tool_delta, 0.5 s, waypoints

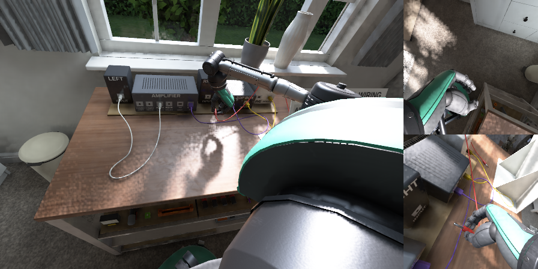R 115 422 548, -26 96 7, 96 26 7, 9, tips 15 35 124, 24 58 125, 7 60 125, -10 42 58, -22 40 53. L -503 279 -32, 18 75 64, 30 -66 69, 22, tips 15 -28 125, 24 -65 126, 6 -65 126, -10 -40 66, -21 -39 59. Base. Head -46 40. Camera 498, 9 72 68, 99 -12 0

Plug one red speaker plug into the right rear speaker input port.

R500499499500500500491t501505498i499497499m500498498r500500500l500500500 L500501499500500500501t500501500i500500500m500500500r500500500l500500500 B500500500
